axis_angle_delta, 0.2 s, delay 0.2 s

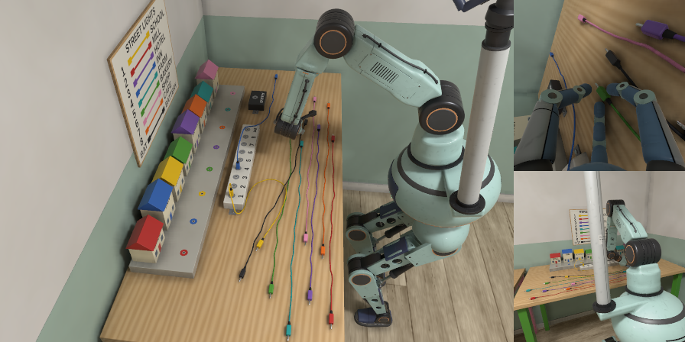R 397 -237 781, 0 -82 -58, 0 58 -82, 27, tips 0 -22 147, 19 10 147, -18 11 147. Base. Camera 329 1078 1790, 11 -71 -69, -99 -13 -2

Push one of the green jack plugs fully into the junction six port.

position: 0.0 0.1 -0.2; rotation: 0.08 -0.60 0.80 0.1; gripper: 1.7; thumb: 0.0 0.5 0.0; index: -0.5 -0.2 0.0; middle: 0.4 -0.2 0.0
